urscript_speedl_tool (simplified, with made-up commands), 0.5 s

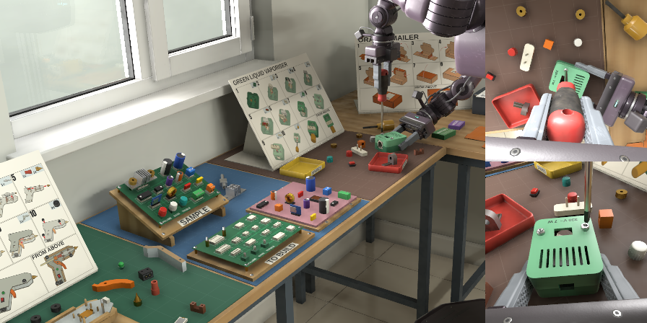R 441 721 1984, -81 45 -38, -42 1 91, 66. L 400 526 1995, 0 100 0, 79 0 62, 31. Base. Camera 1478, -2 36 93, 100 6 0

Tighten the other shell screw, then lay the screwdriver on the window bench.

right: speedl(in_tool([0.000, 0.000, 0.000, 0.00, 0.00, 0.00]), a=5)
right: rq_move(126)
left: speedl(in_tool([-0.004, -0.003, -0.001, 0.01, -0.01, -2.09]), a=5)
left: rq_move(204)
set_base([0.000, 0.000, 0.000])
